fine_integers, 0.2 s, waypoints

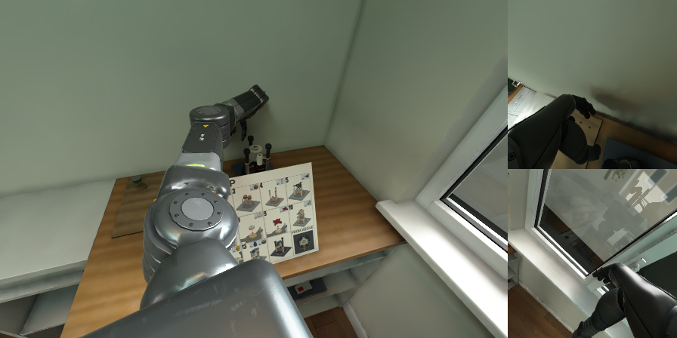R 439 -212 1309, 0 0 -100, 100 0 0, 96, tips 15 -12 123, 21 106 124, 4 106 125, -13 107 122, -28 104 102. L 286 822 1006, 0 0 -100, 64 -76 1, 55, tips 6 -15 123, 24 -84 126, 6 -85 125, -10 -40 66, -21 -39 60. Base. Head 65 41. Camera 25 77 1484, 32 69 -65, 91 -42 0
43890,-21156,130943,22200,22199,19,9600,1495,-1205,12306,2111,10564,12424,395,10632,12533,-1254,10667,12163,-2814,10435,10223,28570,82221,100610,29470,10761,51,5464,576,-1490,12328,2364,-8448,12577,578,-8460,12545,-1001,-4024,6585,-2146,-3885,5981,0,0,0,11362,7116

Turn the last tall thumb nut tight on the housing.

44176,-20934,130848,22202,22199,-23,9600,1492,-1200,12307,2112,10562,12425,393,10631,12533,-1256,10666,12164,-2815,10434,10224,28811,82817,100411,29501,10725,38,5642,1276,-1090,12428,2361,-8464,12578,575,-8474,12548,-1004,-4031,6592,-2123,-3879,5984,-8,52,-5,11356,7116
